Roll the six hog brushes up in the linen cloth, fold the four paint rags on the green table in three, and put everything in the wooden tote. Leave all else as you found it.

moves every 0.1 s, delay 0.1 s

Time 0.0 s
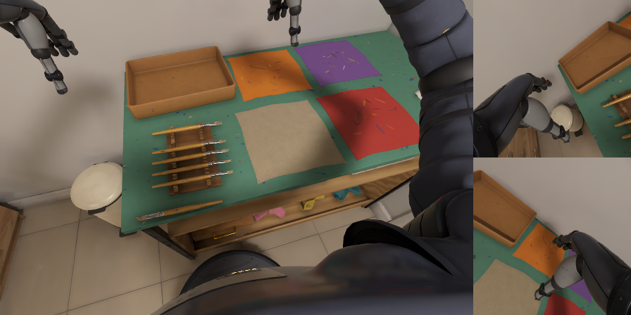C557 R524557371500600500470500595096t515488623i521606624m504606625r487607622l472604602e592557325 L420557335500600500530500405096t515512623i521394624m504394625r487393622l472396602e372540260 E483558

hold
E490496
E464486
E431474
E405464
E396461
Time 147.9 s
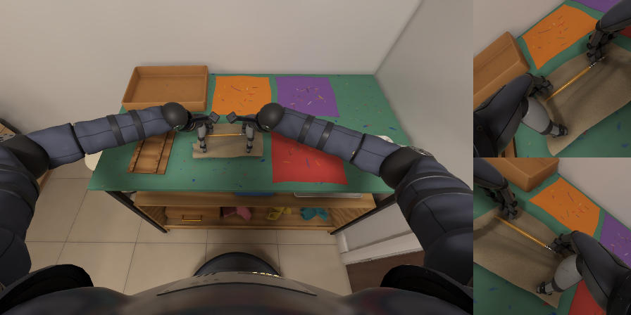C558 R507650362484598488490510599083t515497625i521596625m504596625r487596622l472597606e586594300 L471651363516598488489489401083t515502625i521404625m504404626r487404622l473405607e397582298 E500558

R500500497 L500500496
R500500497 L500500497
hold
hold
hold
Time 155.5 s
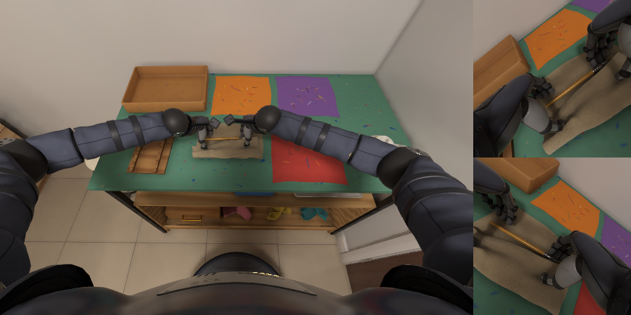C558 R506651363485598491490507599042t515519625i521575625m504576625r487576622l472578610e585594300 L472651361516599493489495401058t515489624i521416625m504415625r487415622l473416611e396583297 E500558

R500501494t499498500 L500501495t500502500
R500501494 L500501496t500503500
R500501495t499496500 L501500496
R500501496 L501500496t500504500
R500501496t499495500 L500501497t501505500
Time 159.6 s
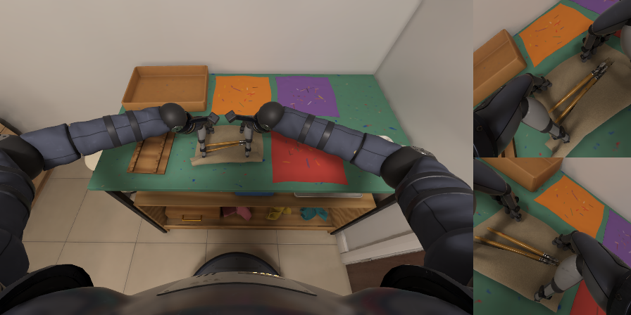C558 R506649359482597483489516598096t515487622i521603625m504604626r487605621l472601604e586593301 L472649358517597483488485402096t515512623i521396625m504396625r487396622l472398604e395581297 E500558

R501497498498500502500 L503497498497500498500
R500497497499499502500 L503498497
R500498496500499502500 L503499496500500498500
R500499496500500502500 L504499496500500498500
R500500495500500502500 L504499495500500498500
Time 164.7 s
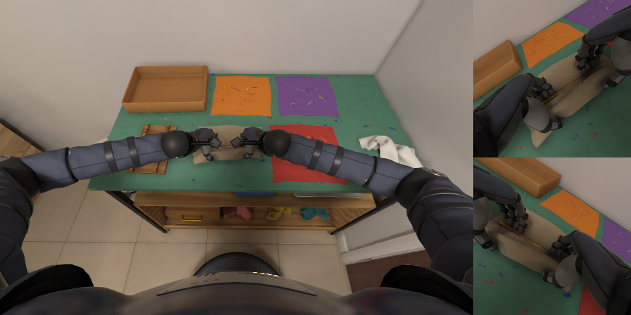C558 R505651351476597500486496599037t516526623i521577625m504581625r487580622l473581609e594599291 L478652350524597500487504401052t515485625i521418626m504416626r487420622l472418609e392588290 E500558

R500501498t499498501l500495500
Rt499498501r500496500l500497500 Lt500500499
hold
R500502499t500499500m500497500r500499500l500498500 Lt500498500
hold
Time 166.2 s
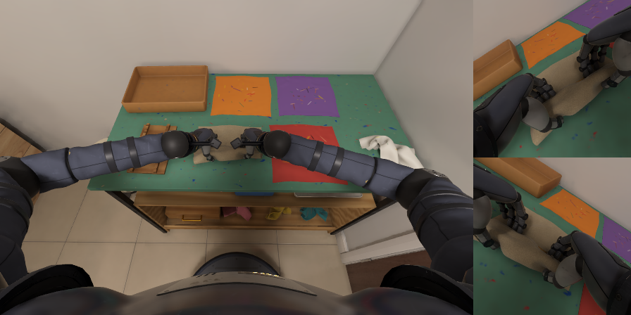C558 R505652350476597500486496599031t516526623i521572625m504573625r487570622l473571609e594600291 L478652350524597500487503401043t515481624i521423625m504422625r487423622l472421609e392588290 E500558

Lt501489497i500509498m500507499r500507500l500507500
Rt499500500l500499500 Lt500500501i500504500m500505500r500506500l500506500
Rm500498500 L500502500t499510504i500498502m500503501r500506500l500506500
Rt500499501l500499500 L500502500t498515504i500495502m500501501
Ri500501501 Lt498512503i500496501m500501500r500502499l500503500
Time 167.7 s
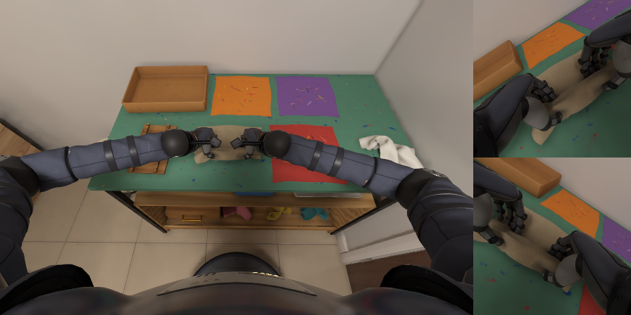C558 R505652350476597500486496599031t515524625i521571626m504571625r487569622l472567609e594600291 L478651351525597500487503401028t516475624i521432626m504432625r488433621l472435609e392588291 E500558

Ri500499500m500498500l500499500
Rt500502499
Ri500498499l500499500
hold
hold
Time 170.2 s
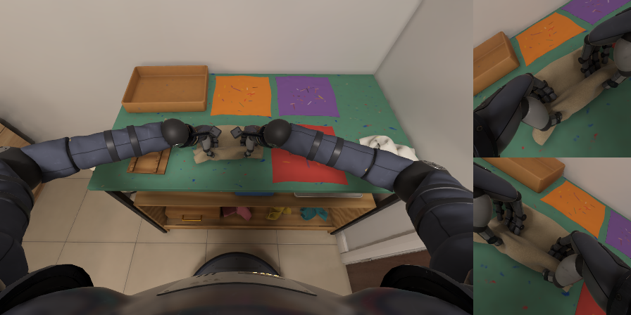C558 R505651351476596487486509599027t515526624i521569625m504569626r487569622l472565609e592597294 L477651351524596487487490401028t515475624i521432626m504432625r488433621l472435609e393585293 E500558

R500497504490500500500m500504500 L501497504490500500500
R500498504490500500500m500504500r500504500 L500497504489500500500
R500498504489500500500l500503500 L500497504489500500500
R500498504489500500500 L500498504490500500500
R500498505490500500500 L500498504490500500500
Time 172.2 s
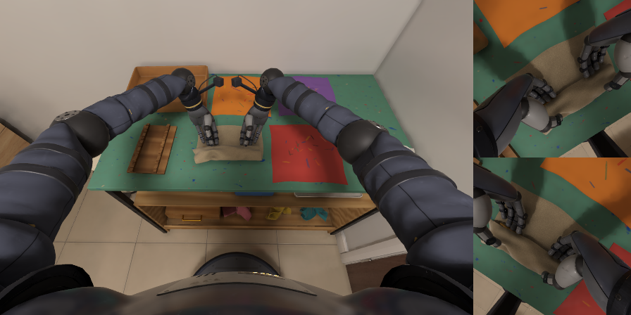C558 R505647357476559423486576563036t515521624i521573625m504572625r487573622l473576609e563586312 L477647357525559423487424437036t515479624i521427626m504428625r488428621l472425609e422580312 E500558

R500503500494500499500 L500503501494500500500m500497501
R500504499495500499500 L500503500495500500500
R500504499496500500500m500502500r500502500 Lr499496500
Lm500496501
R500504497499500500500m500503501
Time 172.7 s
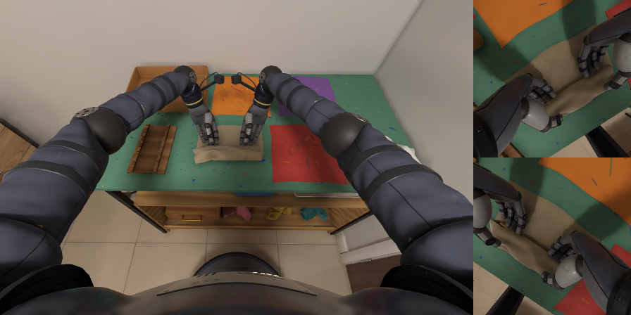C558 R505647358476552418486582556036t515521624i521573625m504571625r488572621l473576609e553583313 L477647358525552418487418444036t515479624i521427626m504429625r488428621l472425609e431580314 E500558

hold
R500504498m500504501r500503501 Lm500496501r499495501
Lm500495501
Rm499504501r499503501
Rr499503501 Lr499495501
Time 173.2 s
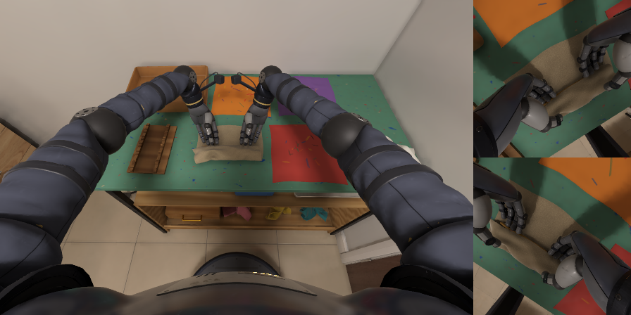C558 R505647358477552418486582556036t515521624i521573625m504572625r488573621l473576609e553583314 L477647358524552418487418444036t515479624i521427626m504428625r488428621l472425609e431580314 E500558

R500504498 Lr499495501
hold
Rm500504501r500503500 Lr499495501
R501503500500500500500t500491500i500509500m500514500r500512500l500508500 L499503500500500500500t500509501i500492500m501486500r499485500l500491500
R501500502502500500500m500515500r500514499 L499500503502500500500m501484500r499484500
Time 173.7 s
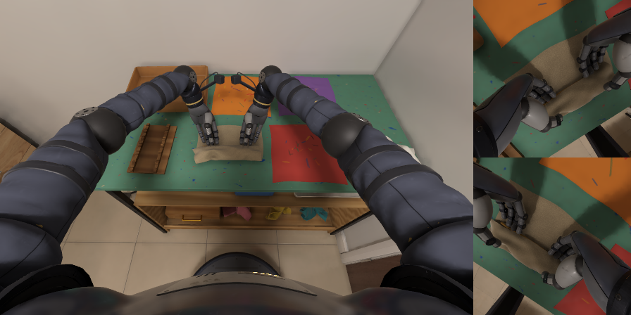C558 R505647358477553418486581556037t515521624i521573625m504572625r487573622l473576609e553583314 L478647358524553418487418444037t515479624i521427626m504428625r487427622l472425609e431580314 E500558

R502497506505500500500m500516499r500514499 L498497507506500500500t500508500m501483499r499483499
R503495511508500500500m500513499r500511499 L497496511509500500500m500486500r499486499
R503495512511500500500m500508500 L497495512510500499500m500492500
R503495510512500500500r500499500 L496495510512500500500r500495499
R503495506512499500500m500494501r500494501 L496495507513501501500m499505500r500499500
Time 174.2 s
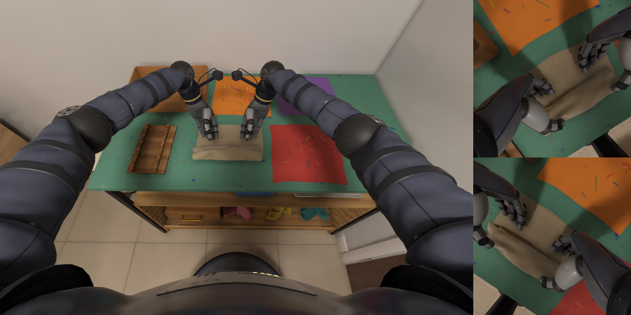C558 R506644361477562425486574566058t515512624i521581625m504590625r487589621l472583609e561583312 L477645361524562425487426434058t515488624i521419626m505410625r487411621l472416609e424578312 E500558

R503495505512498500500m500492500r500493501 L496495506512502501500m499508500r501507500e482492497
R504497506512498499500m500492500 L495496506512503501500m499508500r501509501
R505498506512498498500r500498500e518497498 L495497506512503501500m500505500
R505498505512497498500 L495498505512503502500
R505497504512497498500 L495498504512504502500
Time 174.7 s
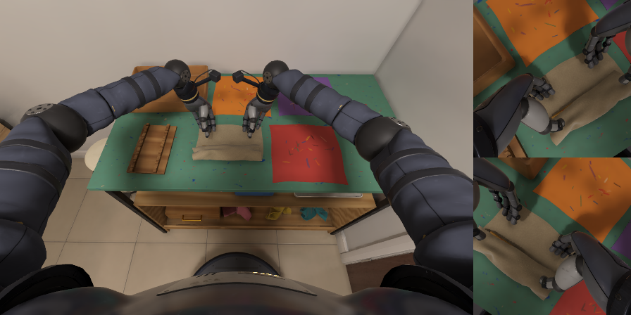C558 R508643366481578441485557581055t515512624i521581625m504582625r487582622l472583609e571583311 L474643366520578441485443419055t515488624i521419626m504417625r487417622l472416609e414575311 E500558

R505498503511497498500 L496498503512504502500r500501500
R504498503511497497500 L496498503511503503500
R504499503512497497500 L495499504511503503500
R504499503512498498500 L495499503512503502500
R504500503512498498500 L495500503512502502500
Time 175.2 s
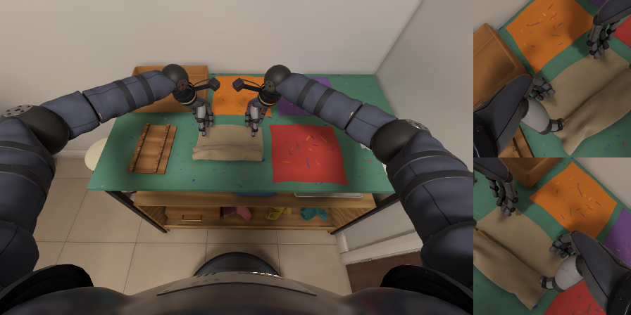C558 R511642369488591461482536591054t515512624i521581625m504581625r487582622l472583609e579583309 L471642369511591461481463409054t515488624i521419626m504418625r488418622l472416609e407574308 E500558

R503501503512498497500 L496501502512501502500
R503503502512498497500 L497503502512501503500
R503505502512499497500 L497505502512502503500
R503506501512499497500 L497506502512502503500
R503506501511499497500 L497507501511501503500
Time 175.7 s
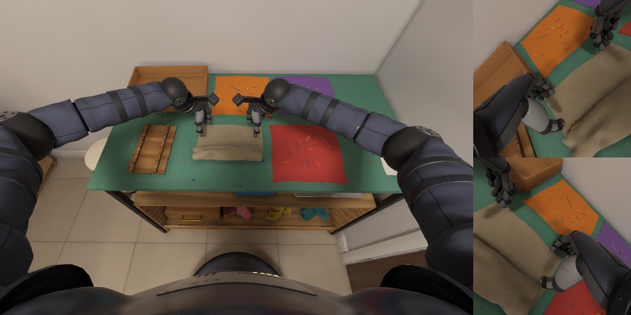C558 R513644371494598483480515597054t515512624i521581625m504581625r487582622l472583609e584585306 L469644371506598483480484403054t515488624i521419626m504418625r488418622l472416609e401574305 E500558

R502507501509499497500 L497507500510500503500
R502507501508500498500 L498507500509500502500e497503497
R502506501508500498500 L499506501507500502500
R501505500506500498500 L499504501506500501500
R500503499504500499500 L500503499504501501500
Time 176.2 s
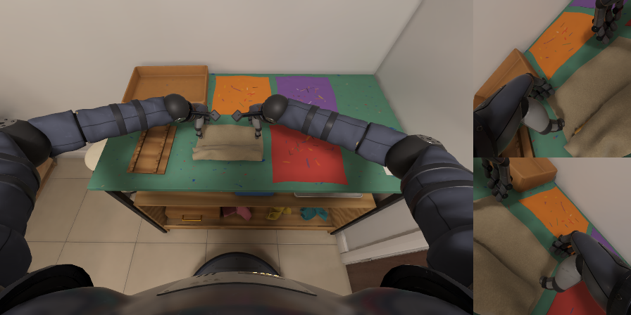C558 R514648372499600500480500598054t515512624i521581625m504581625r487582622l472583609e587588303 L467648373501600500479500402054t515488624i521419626m504418625r488418622l472416609e399576302 E500558

hold
L500500500500500500500
hold
L500500500
R500501500 L500501500
R501502500 L501502501
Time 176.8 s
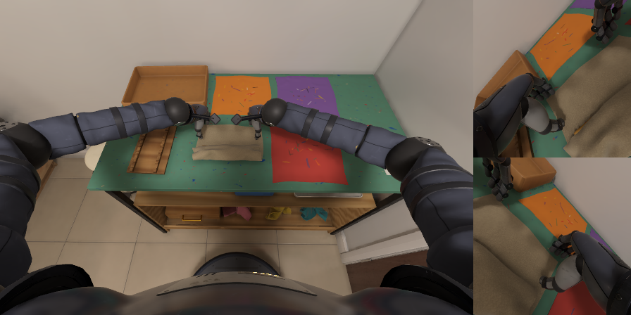C558 R514648372499600502480498598054t515512624i521581625m504581625r487582622l472583609e587589303 L467648373501600502479502402054t515488624i521419626m504418625r488418622l472416609e399577302 E500558

R501503499 L502503503
R502504499 L502504503
R501505499 L502505502
R501506499 L502506502
R500506499 L501506501
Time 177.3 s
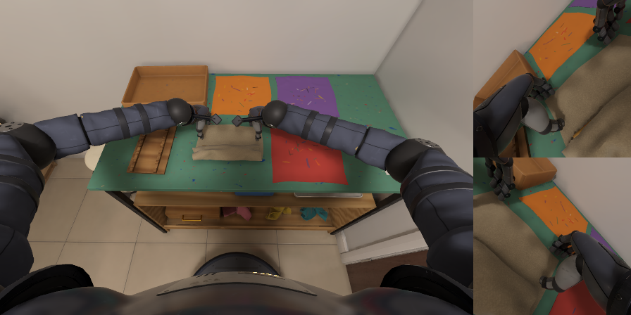C558 R515650372499600502480498598054t515512624i521581625m504581625r487582622l472583609e587590302 L468650374501600502479502402054t515488624i521419626m504418625r488418622l472416609e400579302 E500558

R500506500e499499501 L500505500
R500505500 L500504500
R500503500 L500504500
R500503499499500500500 L500503500
hold
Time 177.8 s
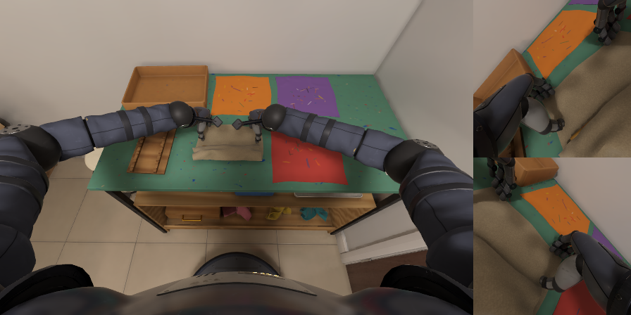C558 R515653372499600502479498598054t515512624i521581625m504581625r487582622l472583609e587590302 L468653374501600502479502402054t515488624i521419626m504418625r488418622l472416609e401580302 E500558

hold
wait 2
Rt500505500i500495500m500495500r500495500l500496500 Lt500495500i500505500m500505500r500505500l500504500
L500501499
Ri500495500m500495500r500495500l500496500 Li500505500m500505500r500505500l500504500
R500501500t500504500i500495500m500495500r500495500l500496500 Lt500495500i500505500m500505500r500505500l500504500
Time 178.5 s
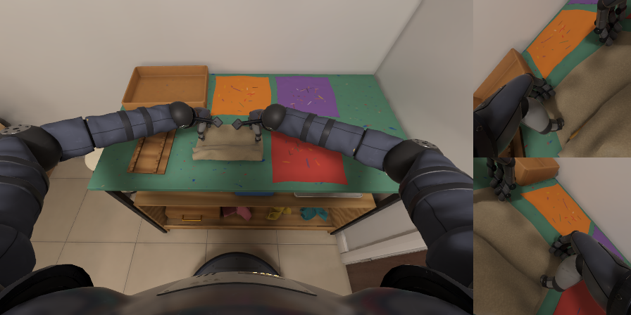C558 R515653372499600501479499598048t515515624i521577625m504578625r487578622l472580609e587590303 L468653374500600502479502402048t515486624i521423626m504423625r488422622l472420609e402580303 E500558

Rt500504500m500495500r500495500l500496500 Li500506500m500505500r500505500l500504500
Ri500496500m500495500r500495500l500496500 Li500506500m500505500r500505500l500504500
Rt500505500i500496500m500495500r500495500l500496500 Lt501495500i500506500m500505500r500506500l500504500
Ri500496500m500495500r500495500l500496500 Lt501495500i500506500m500505500r500506500l501505500
Rt500505500i500496500m500495500r500495500l500496500 Lt501494500i500506500m500505500r500506500l501505500
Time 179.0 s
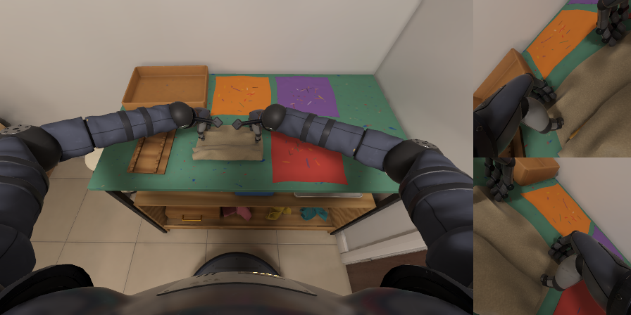C558 R515653372499600501479499598040t515516624i521571625m504571625r487570622l472574609e587590303 L468653374500600502479502402040t515485624i521431626m504430625r488430622l472425609e401580303 E500558

Rt500506500i500496500m500495500r500495500l500495500 Li500506500m500505500r500506500l500505500
Ri500496500m500495500r500495500l500495500 Lt500493500i500507500m500505500r500506500l500505500
Rt500506500i500496500m500495500r500495500l500495500 Lt500493500i500507500m500505500r500506500l500505500
Rt500507500i500496501m500495500r500494500l500494500 Lt500493500i500508499m500505500r500506500l500505500
Ri500496501m500495500r500495500l500494500 Lt500493500i500509499m500505500r500506500l500505500
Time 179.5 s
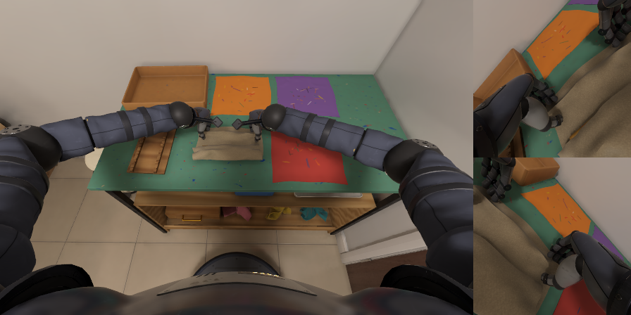C558 R515653372499600501479499598032t515519625i521566625m504565626r488564622l472568609e587590303 L468653374501600502479502402028t515480625i521437626m504437625r488438622l472433609e401580303 E500558

Rt500508500i500495500m500494500r500494500l500494500 Lt500492500i500508499m500505500r500506500l500506500
Rt501508499i500493499m500494499r500494500l500494500 Lt500491500i500506500m500505500r500506500l500506500
Rt500508499i500492499m500494499r500494500l501494500 Lt500496499i500506500m500505500r500506500l500506500
Rt501509500m500495500r500494500l501494500 Li500506499m500505500r500506499l500506500
Rt500505500i500495500m500496500r500494500l500494500 L500502502500500500500i500505499m500505500r500506499l500506500
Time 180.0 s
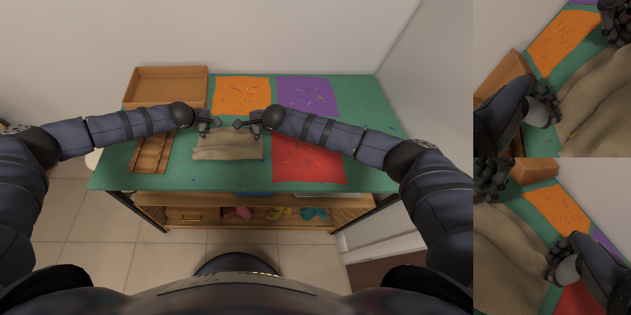C558 R515653372499600501479499598017t515525625i521558625m504557625r487555622l472558610e587590303 L468653374501600502479502402015t514476626i521448626m504444626r487447622l472441609e401580303 E500558

Rt501502499i500495500m500496500r500494500l500494500 L500502501m500506500l500506500
Ri500495500m500495500l500494500 Lm500506500r500502500l501506500
Ri500495500m500495500 Lt500496500m500502499
Ri500495499m500495500 Lt501484497i499506498m500504498
Rt500511499m500499499 Lt503472492i499512495m501506496
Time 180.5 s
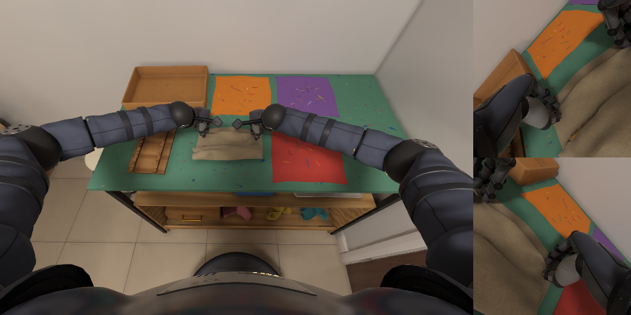C558 R515653372499600501479499598010t515525624i521551626m504551626r487547622l472549610e587590302 L468653374501600502479502402006t515473624i521453624m504450626r487453621l472450610e401580302 E500558

Rt501523494i499491496m500496497 Lt504467486i498516492m501509495
Rt503532488i499486493m501493495 Lt504469486m501508496
Rt504530487i498484492m501491496
R500500499
L499501499t504470487m500507497
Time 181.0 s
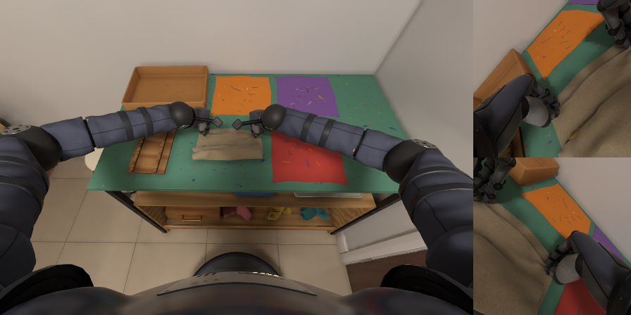C558 R515653372499600501479498598000t515537623i520548625m505547624r487547622l472549610e587590302 L469653374501600502479502402000t514465623i521454624m505454624r487453621l473451610e402580302 E500558

R500501499t504528487i498482491m500492496 L499501498
Rt503528487m500491496
R500501498 L499501499t506473487
Rt504529487 L499501499m503509495
R500501498i498481491 L499501499
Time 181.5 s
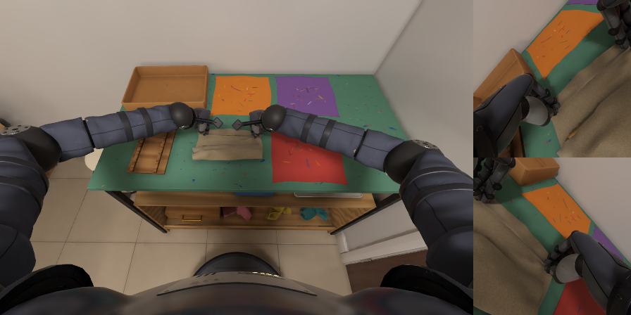C558 R515653371499600502479498598000t515538623i521548625m504546625r487547622l472549610e587590302 L469653373501600502479502402000t513461622i521455624m502453625r487453621l473451610e401580302 E500558

L499501499
R500501498t504529486 L499501498
hold
R500501498 L499501499
L499501498
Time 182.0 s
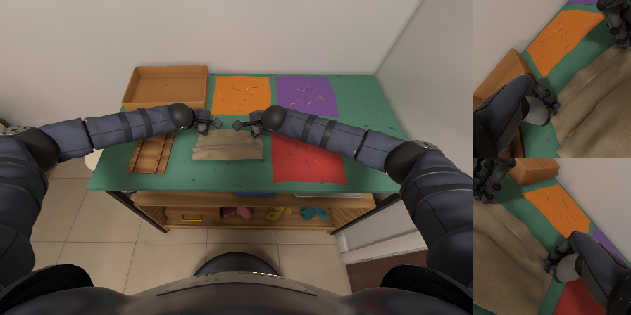C558 R515653371499600502480498598000t515538623i521548625m504546625r487547622l472549610e587590302 L469653373501600502479502402000t513460622i521455624m502453625r487453621l473451610e401580302 E500558

R501501498
hold
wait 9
R500499499 L500499499
R500496498501500500500 L500496498
R500492498502500500500 L499492497502500500500
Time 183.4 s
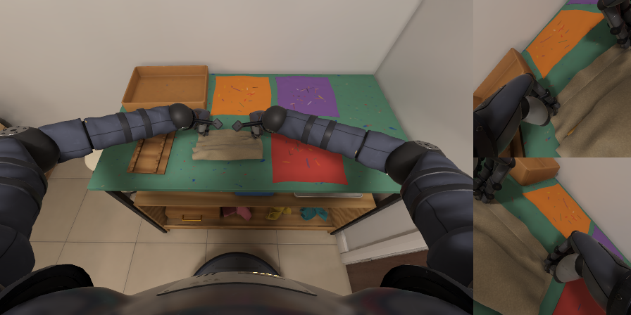C558 R515653370499600501479498598000t515538623i521548625m504546625r487547622l472549610e588590302 L468653372501600502479502402000t513460622i521455624m502453625r487453621l473451610e401580302 E500558

R500490497502500499500 L499489497
R501490497502500499500 L500490496502500501500
R501490496503500500500 L500490496503500501500
R501491496503500500500 L500491495503500500500
R500492495502500500500 L500492494502500500500
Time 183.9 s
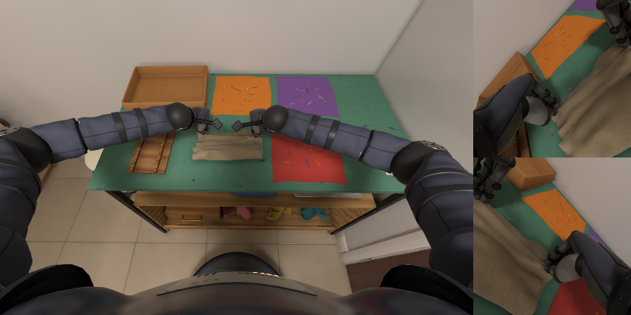C558 R515648368500600506479494598000t515538623i521548625m504546625r487547622l472549610e590590301 L468648370500600506479505402000t512460622i521455624m502453625r487453621l473451610e398579300 E500558

R500492496502500500500 L500493495502500500500
R500494496502500500500 L500494496502500500500
R501495497502500500500 L500495496502500500500
R501496498 L500496496
R500498498
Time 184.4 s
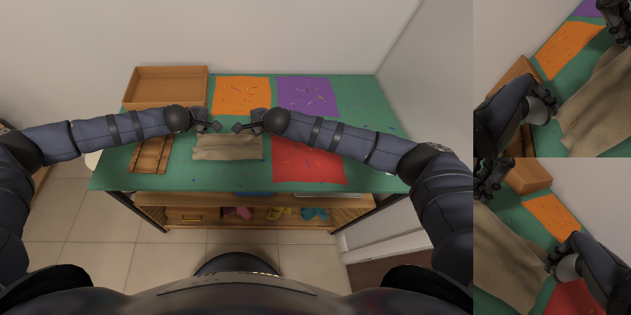C558 R515644366500600510480490597000t515538623i521548625m504546625r487547622l472549610e592589300 L469644368500600510479510403000t512460622i521455624m502453625r487453621l473451610e396579299 E500558

hold
hold
hold
R500498499501500500500 L500498498501500500500
R500497497502500500500 L499497497502500500500
R501496496502500500500 L499496495502500500500e497497499
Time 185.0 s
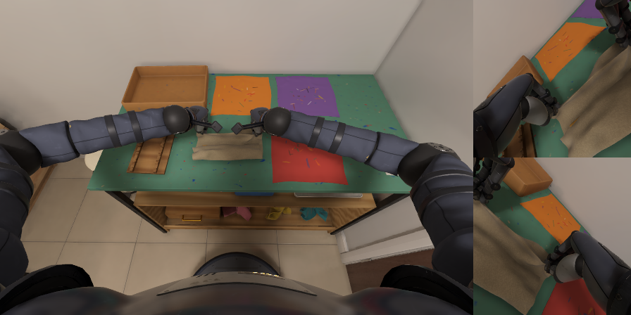C558 R515643366500599511479490597000t515538623i521548625m504546625r487547622l472549610e592589299 L469643367500599511479510403000t512460622i521455624m502453625r487453621l473451610e395579298 E500558

R501495495502500500500 L499495494502500500500
R501495494503500500500 L499494494503500500500
R501495494503500500500 L499495493503500500500
R502496493503500500500 L499496493503500500500
R501496493504500500500 L499497493504500500500
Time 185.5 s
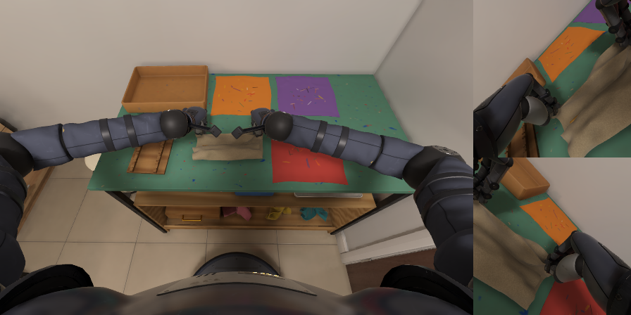C558 R515641363500599515479485597000t515538623i521548625m504546625r487547622l472549610e594590298 L468641364500599515479515403000t512460622i521455624m502453625r487453621l473451610e392578297 E500558

R501498493504500500500 L499498492504500501500
R502499493504500500500e505500497 L499499491504500501500
R502500492504500500500 L499500491504500500500
R501500492504500500500 L499500491504500500500
R501501492504500500500 L498500491504500500500
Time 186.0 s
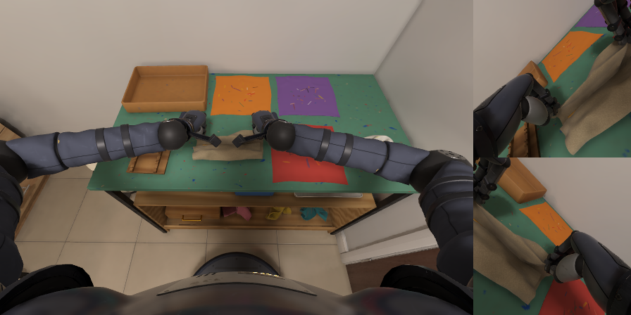C558 R516639359499597523479477595000t515538623i521548625m504546625r487547622l472549610e597591296 L468639360500597523479522405000t512460622i521455624m502453625r487453621l473451610e390580294 E500558

R502501492504500500500 L498501492504500500500
R502500493504500499500 L499500492504500501500
R502501494504500499500 L499500492504500501500
R502501494503500500500 L499501493504500500500
R501501495503500500500 L498501495503500500500
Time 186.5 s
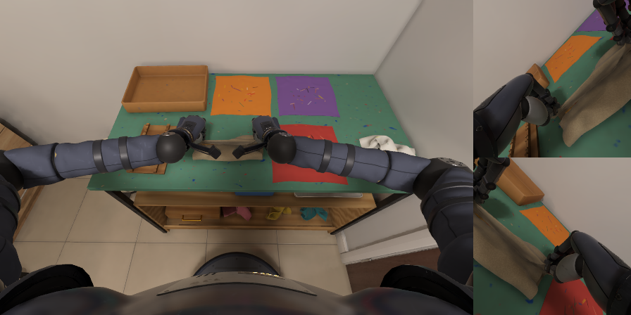C558 R516639356499595530479470593000t515538623i521548625m504546625r487547622l472549610e598593293 L468639356500595530479529407000t512460622i521455624m502453625r487453621l473451610e388583290 E500558

R501501496 L498501496502500501500
R501501496502500500500 L498501497502500501500
L499500498e499498500
hold
Rt504530486
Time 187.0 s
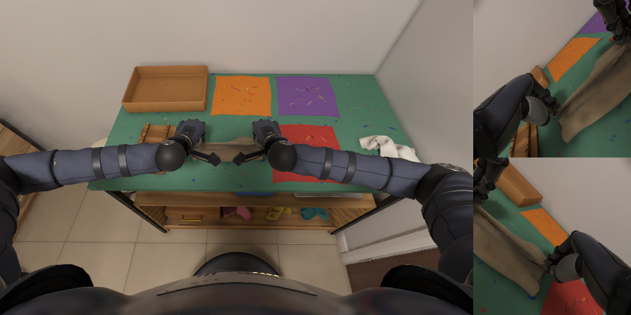C558 R516639354499594534479466592000t515538623i521548625m504546625r487547622l472549610e599595291 L468639353500594534479533408000t512460622i521455624m502453625r487453621l473451610e388584289 E500558

hold
hold
hold
R501501498501500499500 L499501498
R501501496 L499502496501500500500
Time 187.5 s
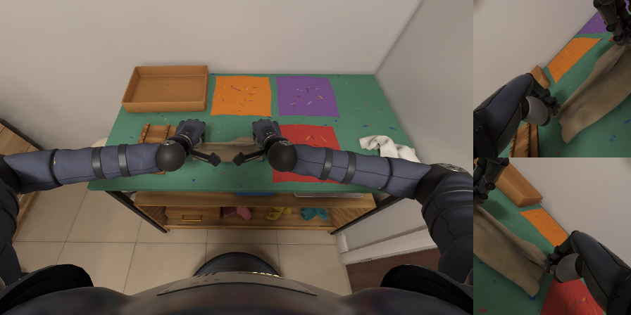C558 R516639354499594534479466592000t515538624i521548625m504546625r487547622l472549610e599595291 L468639353500594534479533408000t512460622i521455624m502453625r487453621l473451610e388584289 E500558

R500502495502500500500 L500502494502500500500
R500503494502500500500 L500502493503500500500
R500503492502500500500 L500503492
R500503492503500500500 L500504492502500501500
R500503492503500500500 L501504492503500501500
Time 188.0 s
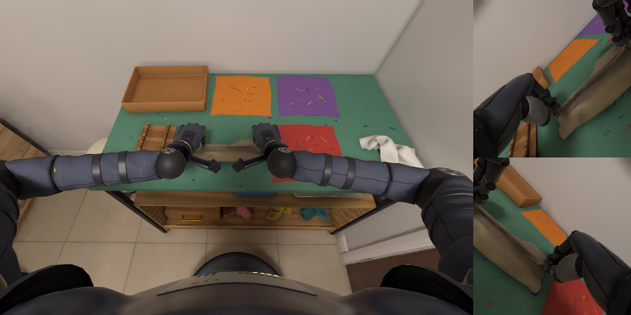C558 R515640351499593537479463591000t515538624i521548625m504546625r487547622l472549610e600596289 L469640350500593537479537409000t512460622i521455624m502453625r487453621l473451610e387586287 E500558

R500504492503500500500 L501504492503500500500
R500504493503500500500 L500503493503500500500
R500504493503500500500e500502498 L500504493503500500500
R500504493503500500500 L500504493503500500500
R500504494502500500500 L500504494503500500500
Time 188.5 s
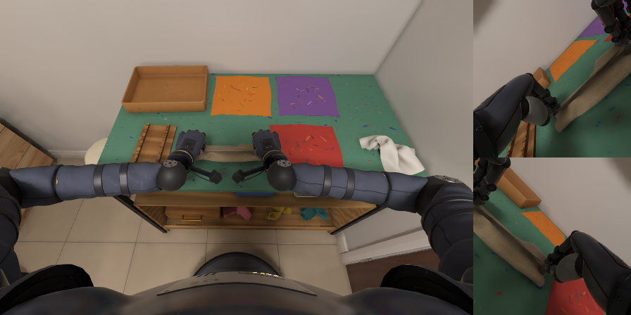C558 R515642347499591542480458589000t515538624i521548625m504546625r487547622l472549610e600599286 L469642347499591542479541411000t512460622i521455624m502453625r487453621l473451610e387589285 E500558

R500504494502500499500 L500504494
R500503495502500500500 L500504495502500500500
R500503496501500500500 L500503496
R501503497501500500500 L500502497501500500500
hold
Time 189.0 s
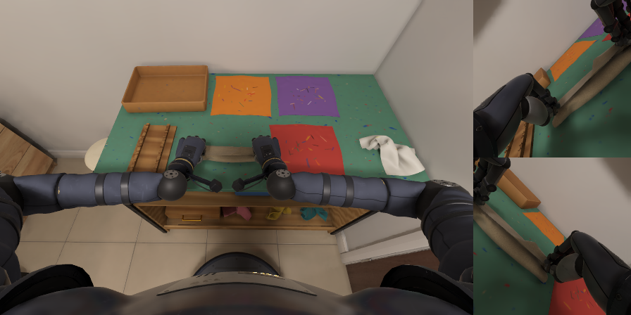C558 R515644344499589546479455587000t515538624i521548625m504546625r487547622l472549610e600600285 L469644344499589546479545413000t512460622i521455624m502453625r487453621l473451610e387591283 E500558

hold
L500500500
hold
hold
R500500498 L500500498
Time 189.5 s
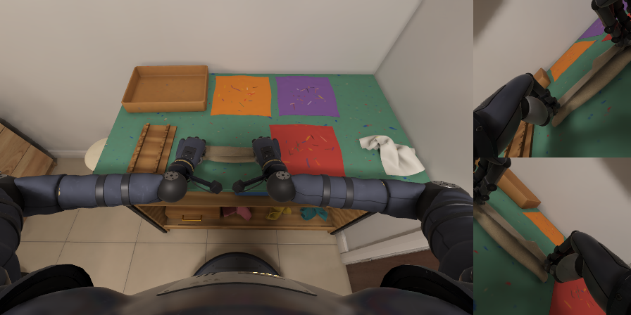C558 R515645344499588547479454586000t515538624i521548625m504546625r487547622l472549610e600601284 L469644343499588547479545413000t512460622i521455624m502453625r487453621l473451610e387592282 E500558

R500500496 L500500497e500498501
R500501495 L499501495e500498501
R501501494 L500501494
R501502493 L500502494
R500502493 L499502494
